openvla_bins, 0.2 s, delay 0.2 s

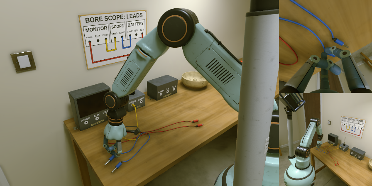R -107 260 819, -7 94 33, -52 25 -81, 13, tips 0 28 100, 10 1 144, -6 -1 142. Base. Camera 629, -3 -89 -45

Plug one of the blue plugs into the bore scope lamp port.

138 116 141 131 153 141 19 128 128 128 128 128 128 128 128 128 128 128 128
